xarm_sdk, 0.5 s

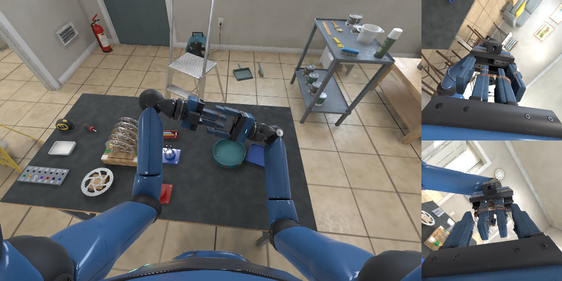R 518 5 1190, 0 94 34, 43 -31 85, 70. L 519 -16 1184, 0 -94 -34, 43 -31 85, 16. Base. Camera 104 3 1642, 59 2 -81, 4 -100 0
right.set_servo_cartesian([518.0, 5.0, 1190.4, 68.3, -23.6, -170.9])
right.set_gripper_position(631)
left.set_servo_cartesian([518.7, -16.3, 1184.1, 112.1, 23.7, 9.3])
left.set_gripper_position(143)
base.move(0.0, 0.0, 0.0)

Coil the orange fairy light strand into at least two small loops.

left.set_gripper_position(147)
base.move(0.1, 0.1, 0.0)
